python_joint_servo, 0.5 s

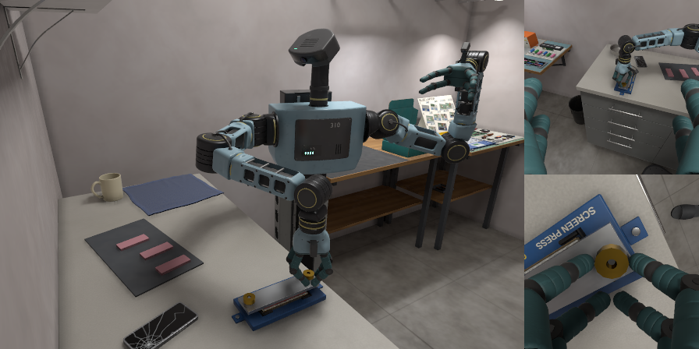R joints 91 36 -98 84 -88 83 149, 535 -168 924, 0 0 -100, 19 98 0, 28, tips 18 -22 131, 19 22 131, -19 9 127, -19 -9 127. L joints 22 64 56 121 -50 96 -88, 290 301 1330, 55 -78 -29, -81 -58 4, 112, tips 19 66 131, 19 -66 131, -19 -66 131, -19 66 131. Torso joints 692. Base. Camera 1184 -395 1440, -92 16 -35, 17 98 -1
right.servo_j([1.591, 0.626, -1.707, 1.465, -1.543, 1.444, 2.603])
right.gripper.move(0.028)
right.move_thumb(0.018, -0.022, 0.131)
right.move_index(0.019, 0.022, 0.131)
right.move_middle(-0.019, 0.009, 0.127)
right.move_ring(-0.019, -0.009, 0.127)
left.servo_j([0.383, 1.118, 0.973, 2.115, -0.873, 1.670, -1.545])
left.gripper.move(0.112)
left.move_thumb(0.019, 0.066, 0.131)
left.move_index(0.019, -0.066, 0.131)
left.move_middle(-0.019, -0.066, 0.131)
left.move_ring(-0.019, 0.066, 0.131)
torso.move(0.692)
base.move(0.000, 0.000, 0.000)

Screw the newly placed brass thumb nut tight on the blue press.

right.servo_j([1.574, 0.596, -1.681, 1.493, -1.559, 1.463, 1.389])
right.gripper.move(0.031)
right.move_thumb(0.018, -0.024, 0.131)
right.move_index(0.019, 0.024, 0.131)
right.move_middle(-0.019, 0.022, 0.131)
right.move_ring(-0.019, -0.022, 0.131)
